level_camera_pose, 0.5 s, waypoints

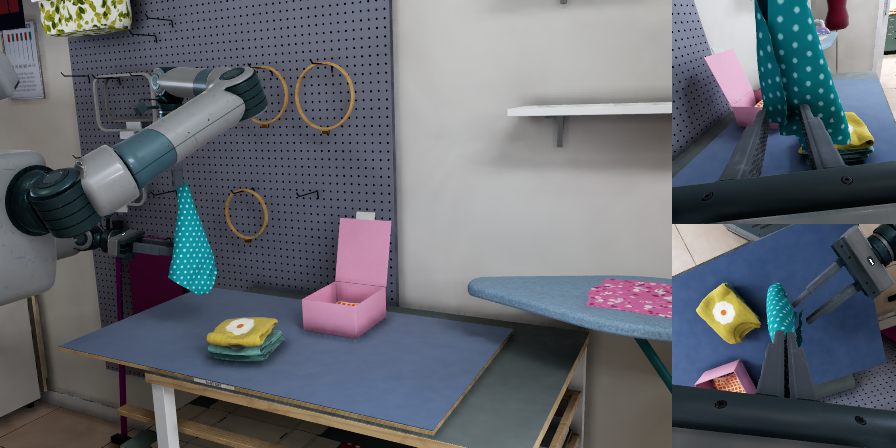R -425 214 1723, 0 100 0, -52 0 86, 2. L -455 405 1757, 98 14 -15, -15 0 -99, 39. Base. Camera 657, -1 20 98, 100 4 0
R394554681500600500448500586002 L386601689598514485485500401039 B500500500

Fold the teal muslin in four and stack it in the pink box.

R394554681500600500448501585000 L387601689598514485484500401019
